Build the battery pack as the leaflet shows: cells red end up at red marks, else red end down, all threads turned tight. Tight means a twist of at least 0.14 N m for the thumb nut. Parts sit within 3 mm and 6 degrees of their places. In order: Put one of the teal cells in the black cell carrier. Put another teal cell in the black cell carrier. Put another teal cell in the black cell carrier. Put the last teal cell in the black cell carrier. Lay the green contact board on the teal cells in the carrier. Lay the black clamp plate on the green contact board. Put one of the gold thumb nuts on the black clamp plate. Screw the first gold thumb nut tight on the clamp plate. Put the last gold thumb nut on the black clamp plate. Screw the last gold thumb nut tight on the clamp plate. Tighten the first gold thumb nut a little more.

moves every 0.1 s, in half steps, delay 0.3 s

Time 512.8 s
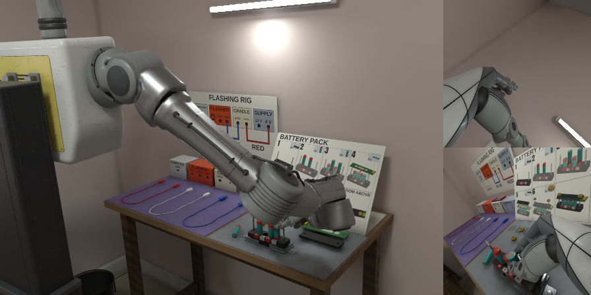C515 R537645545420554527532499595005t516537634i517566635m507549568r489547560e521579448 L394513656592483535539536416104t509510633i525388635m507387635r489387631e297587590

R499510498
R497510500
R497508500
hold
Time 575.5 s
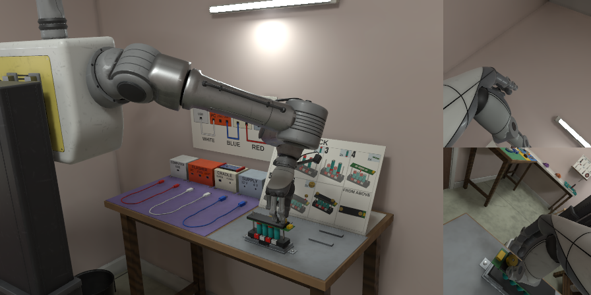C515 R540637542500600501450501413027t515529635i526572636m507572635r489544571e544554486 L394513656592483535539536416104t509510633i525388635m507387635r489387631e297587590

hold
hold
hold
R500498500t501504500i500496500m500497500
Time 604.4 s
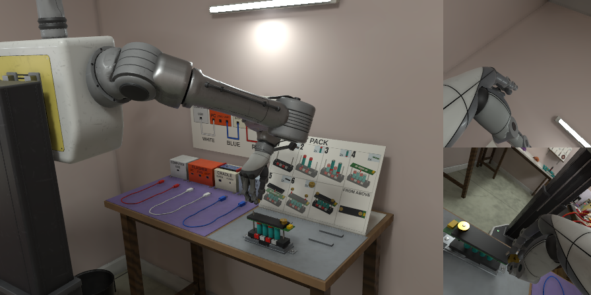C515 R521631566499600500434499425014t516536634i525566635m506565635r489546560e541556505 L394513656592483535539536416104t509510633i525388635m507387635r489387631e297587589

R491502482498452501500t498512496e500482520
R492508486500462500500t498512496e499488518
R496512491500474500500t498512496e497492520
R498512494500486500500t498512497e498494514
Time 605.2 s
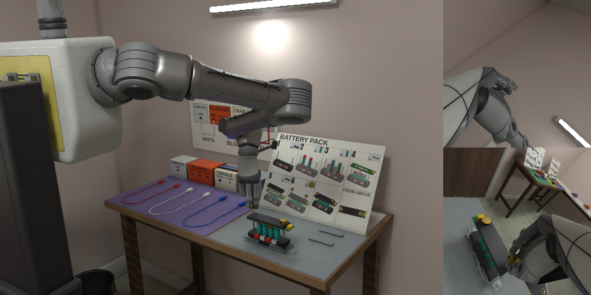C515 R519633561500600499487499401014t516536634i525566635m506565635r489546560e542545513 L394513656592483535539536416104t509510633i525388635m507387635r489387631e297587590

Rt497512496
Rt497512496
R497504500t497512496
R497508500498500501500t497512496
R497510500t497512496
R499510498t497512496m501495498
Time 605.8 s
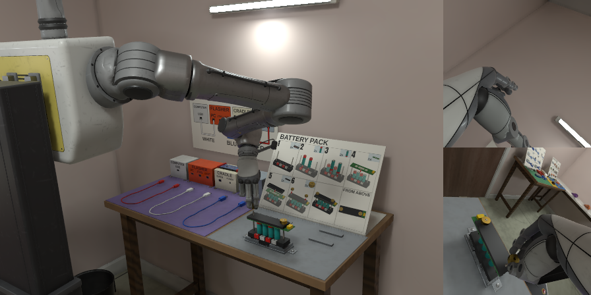C515 R519633561500600500486499401014t516536634i525566635m506565635r489546560e542545513 L394513656592483535539536416104t509510633i525388635m507387635r489387631e297587590

R499510498t497512496
R500510497t497512496
R500510497t497513496
R500510497t497513496
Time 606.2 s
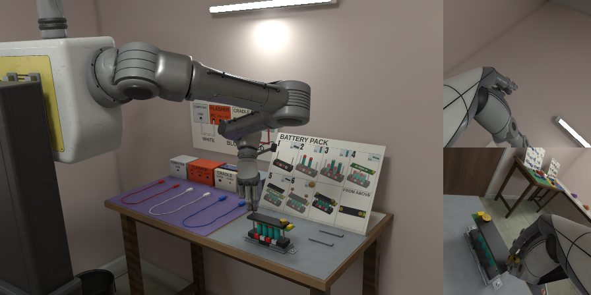C515 R518635561499600499486498401014t516536634i525566635m506565635r489546560e542547514 L394513656592483535539536416104t509510633i525388635m507387635r489387631e297587590

R499510498t497513496
Rt497512496
Rt496512496
Rt496512496
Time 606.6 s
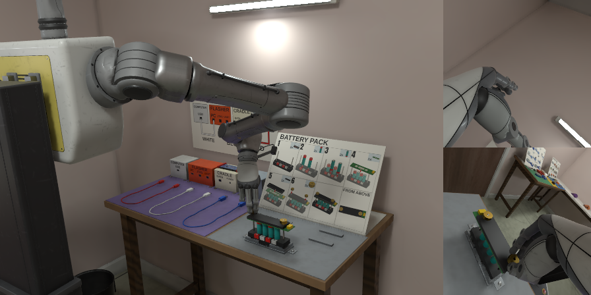C515 R518637561499600499486499401014t516536634i525565635m507565635r489546560e541548514 L394513656592483535539536416104t509510633i525388635m507387635r489387631e297587590

Rt496508498i499495499m499497499
Rt496510497i499495498m499496499
Rt496512497i499494498
R499500498502502499500t496512496i499493497m500495498
R498500497502504499500t496512496i499493498
R499500496502506499500t496512496
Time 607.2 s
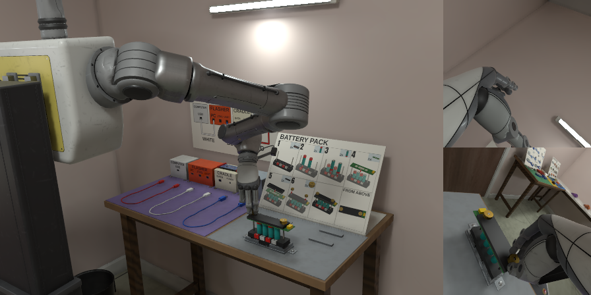C515 R518638561499600499486499401014t516536634i525566635m507565635r489546560e541549514 L394513656592483535539536416104t509510633i525388635m507387635r489387631e297587590

R500500497502512499500t496512496
R499500498502520499500t496512496
R499500498500538500500t496512496
R500500497500556500500t496512496
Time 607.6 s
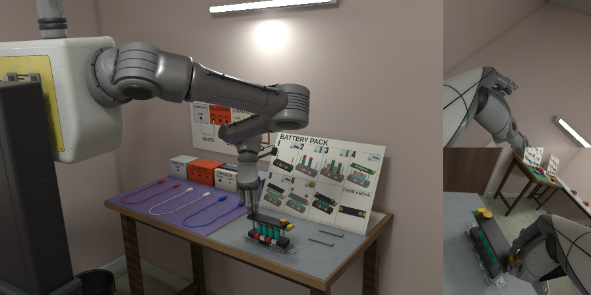C515 R518638561500600500483500401014t516535634i526565635m507565635r489546560e541549514 L394513656592483535539536416104t509510633i525388635m507387635r489387631e297587590

R500500497503580500500t496512496
R500502497503600500500t496513496e513504446
R500500497501612502500t496513496
R500500497501614502500t496513496
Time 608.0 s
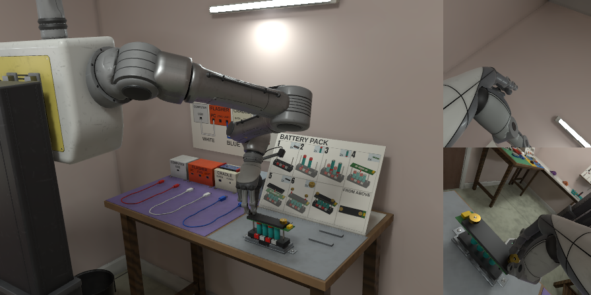C515 R518638561501600499452500412014t516535634i526565635m507565635r489546560e542549511 L394513656592483535539536415104t509510633i525388635m507387635r489387631e297587590

R500502497503614500500t496513496e514492411
R500500497503614500500t496513496i499494498
R500500497503616500500t496513496
R502502496503616500500t496513496
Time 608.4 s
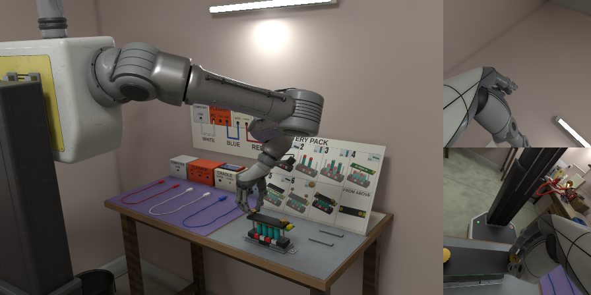C515 R518638561501600499404500474014t516535634i526565635m507565635r489546560e545550497 L394513656592483535539536415104t509510633i525388635m507387635r489387631e297587589

R502502496503608498500t496513496
R499502496503600498500t496512497e486508416
R496502498504594499500t495512497e461564402
R494502499506594501500t495512497
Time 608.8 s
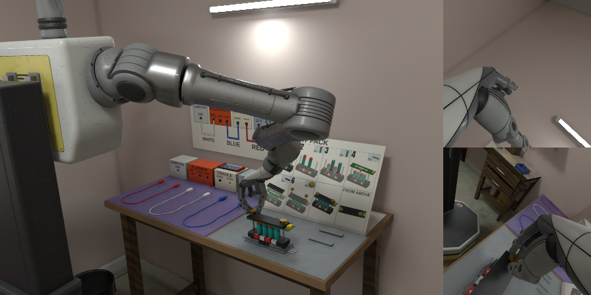C515 R519638561501600498416501554014t516536634i526565635m507565635r489546560e546546476 L394513656592483535539536416104t509510633i525388635m507387635r489387631e297587589

R496500498504596499500t496513496e416628410
R496500498503604498500t496514495m500497499
R496502498504612495500t496514495
R497500500504616495500t496513496m500496499
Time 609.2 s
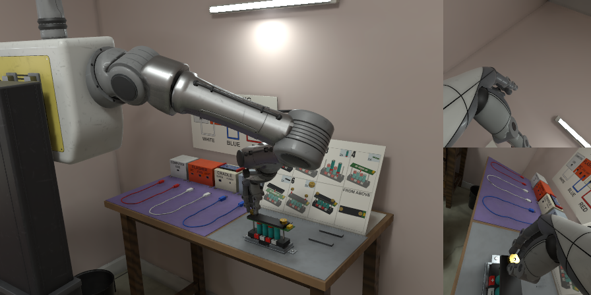C515 R519638561499600498470501595014t516535634i526564635m507564635r489546560e539556458 L394513656592483535539536415104t509510633i525388635m507387635r489387631e297587590

R497500500502616496500t496513496
R497500500499618496500t496513496e373622566
R497500500499614496500t496513496
R497500500499602496500t496513496
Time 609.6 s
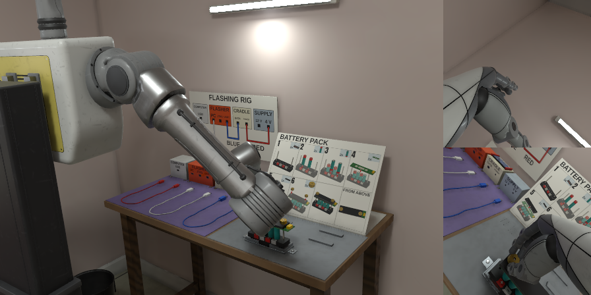C515 R519638560498600500547501588014t516535634i526565635m507565635r489546560e516586449 L394513656592483535539536416104t509510633i525388635m507387635r489387631e297587590

R497500500498586497500t496513496e423554591
R497500500498562497500t496513496
R499500498498542497500t495513496
R499498498497522500500t495513496
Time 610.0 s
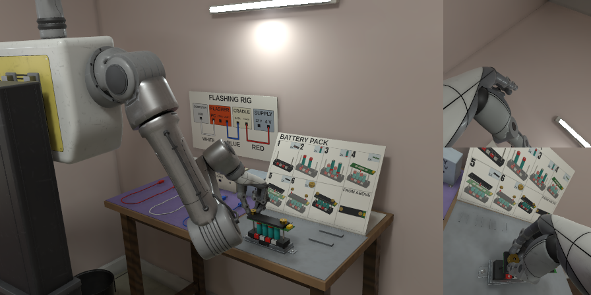C515 R518638560499600501595501530014t516535634i526565635m507565635r489546560e491607464 L394513657592483535539536416104t509510633i525388635m507387635r489387631e297587590

Rt495513496
Rt495512496m500495498
Rt495512496
R499500498t496509497i499495498m500496498
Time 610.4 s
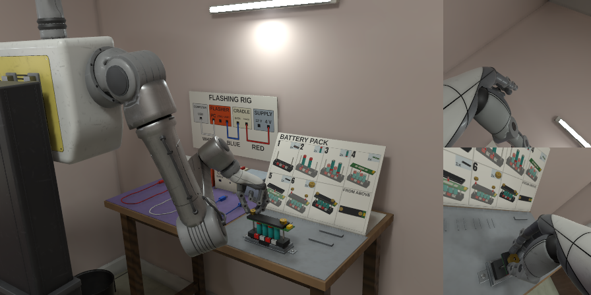C515 R518638560500600500600500504014t516536634i526565635m507565635r489546560e483612474 L394513656592483535539536416104t509510633i525388635m507387635r489387631e297587590

Rt499503499i500498499m500499499
R499500498500498500500t500499500i500501500m500501500
R499498498500496500500
R499498498500494500500t500499500i500501500
R500496497500486500500t500499500i500501500m500501500
R500494497500476500500t500497500i500503500m500503500
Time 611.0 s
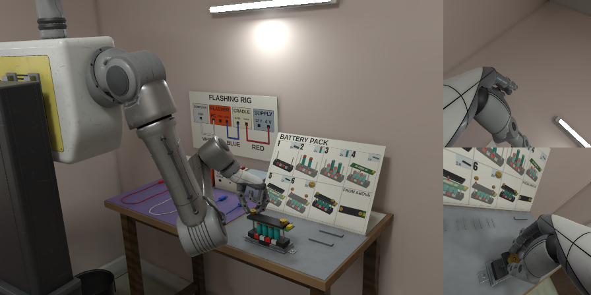C515 R518639560500600500600500505016t516535634i526566635m507566635r489546560e483612475 L394513656592483535539536416104t509510633i525388635m507387635r489387631e297587590

R502494499503460500500t499495500i500504500m500506500r500499503
R500494497501440502500t499496500m500504500r500498506e557466439
R502496496500416500500i499502500r500497507
R502498496501396502500r500498507e604420409
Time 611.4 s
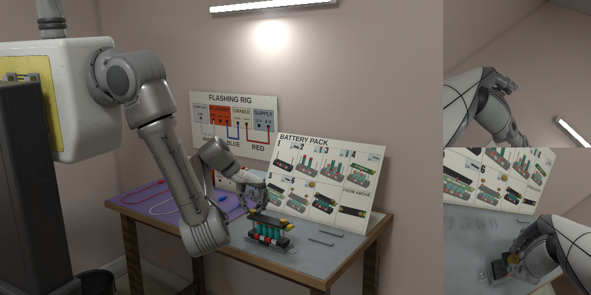C515 R518638561500600499599500515019t516533634i526568635m507568636r489546560e485611472 L394513656592483535539536415104t509510633i525388635m507387635r489387631e297587590

R502500496501386502500
R500498497502384503500r500500503
R500496497501386504500
R500496497501386504500
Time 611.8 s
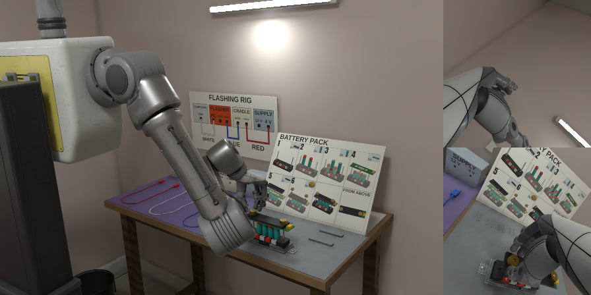C515 R518638561501600499575500566027t515529634i526572635m507572636r489543568e501600457 L394513656592483535539536416104t509510633i525388635m507387635r489387631e297587590

R502496499501392504500
R505496496501398504500
R506496495501404504500
R508494497501406504500
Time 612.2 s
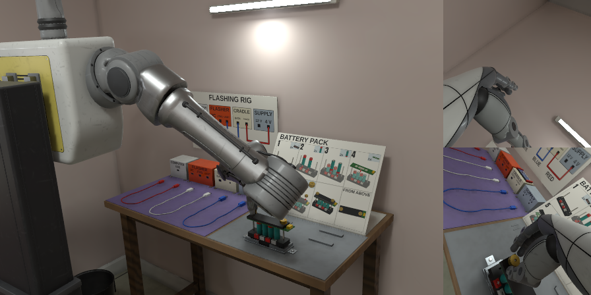C515 R518638561502600498500502600027t515529634i525572635m507572636r489543571e527574450 L394513656592483535539536416104t509510633i525388635m507387635r489387631e297587590

R504494499498402504500
R498492501498394504500
R494494502498388504500
R495494504498384504500
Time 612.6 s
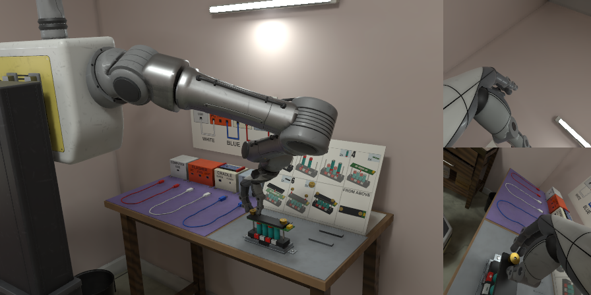C515 R519638560502600500435501576027t515529634i525572635m507572636r489543571e544548465 L394513656592483535539536416104t509510633i525388635m507387635r489387631e297587590

R497496502497384502500
R498496501496384501500
R497496500496386498500e486506602
R497496500496386498500
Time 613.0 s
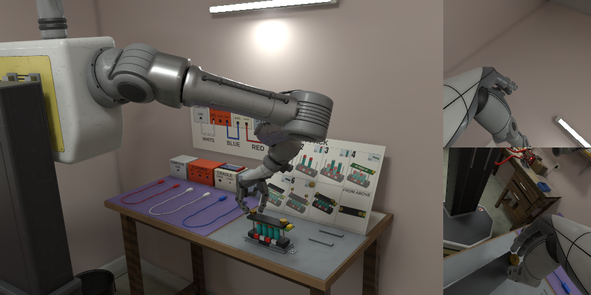C515 R519638561501600501400500507027t515529634i525572635m507572636r489543571e546549484 L394513656592483535539536416104t509510633i525388635m507387635r489387631e297587590

R498498501496390498500
R498498501497402500500
R499498498499420498500
R499500498499444498500
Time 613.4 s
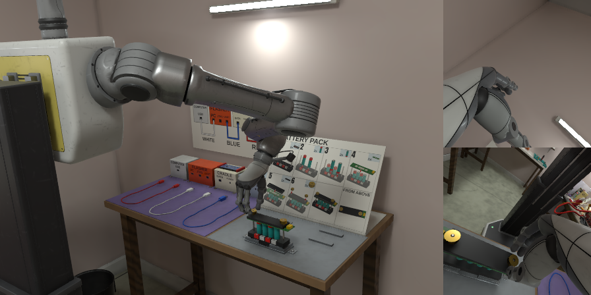C515 R518637561500600501428500431027t515529634i525572635m507572636r489543571e543551503 L394513656592483535539536416104t509510633i525388635m507387635r489387631e297587590

R499502498499464498500e494498522
R500504497499482498500
R502504499
hold
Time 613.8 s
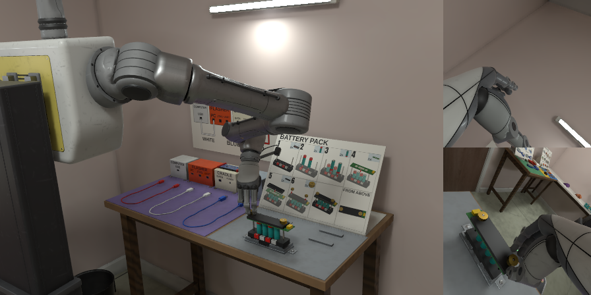C515 R518638561499600500478500402027t515529634i525572635m507572636r489543571e541551511 L394513656592483535539536416104t509510633i525388635m507387635r489387631e297587590

R499500498
hold
hold
Rt500502500i500498500m500497499
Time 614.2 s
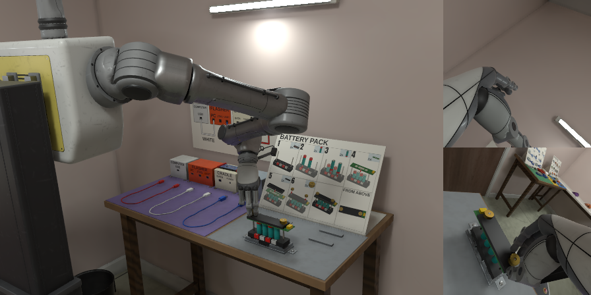C515 R518639561500600500486499401027t515529634i525572635m507572636r489543571e540551513 L394513656592483535539536416104t509510633i525388635m507387635r489387631e297587590

R499496498t501504501i500496501m500494500
Ri500496500
R499498498502502499500t501504500i500495500m500495500
R500498497502504499500t501506500i500494500m500494500
R500498497500508500500i500497500m500499500
R500498500501512502500t500504499m499498499
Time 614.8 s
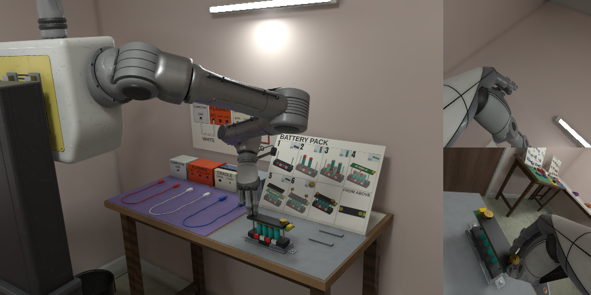C515 R518638561500600500486500401019t516533635i525568636m507567636r489543571e540551513 L394513656592483535539536416104t509510633i525388635m507387635r489387631e297587590

R500498500501520502500t501510496i499497498m499496497r500501498
R500498497502540499500t501512496i499494498m499494497r500500497
R500498497502560499500t501509497i499495498m500495498r500500497
R500498497500584500500t501510497i499493498m500495498r500500497
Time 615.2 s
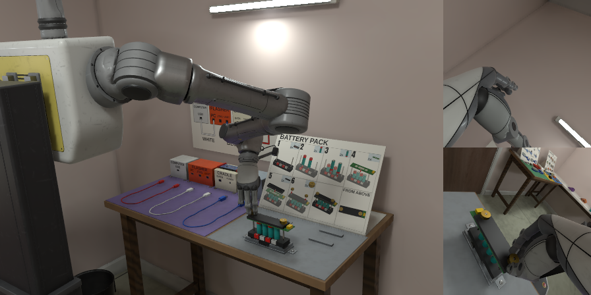C515 R518638561500600500479500402016t516535635i526567636m507566636r489543571e541551512 L394513656592483535539536416104t509510633i525388635m507387635r489387631e297587590

R500498497501604502500t501511497m500494498r500500497e513500446
R500498497501614502500t501513497i499493498r500500497
R500498497503614500500t501514496i498492498m500493498r500501497
R500498497503614500500t501514496r500501497e513492406
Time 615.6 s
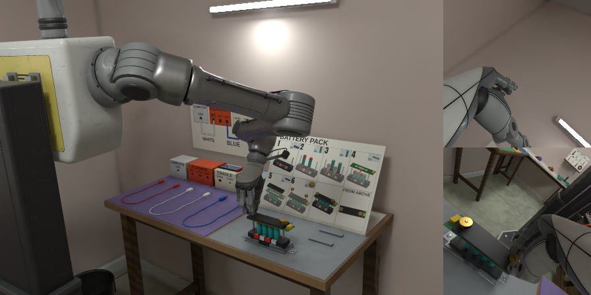C515 R518638561501600500434500425014t516535634i526566635m507565635r489544567e542552507 L394513656592483535539536415104t509510633i525388635m507387635r489387631e297587590

R499498496503614500500t501514495r500501497
R499500496504616502500t501514495r500501497
R500500497503614500500t501515495
R502500496503610500500t501515495r500501499
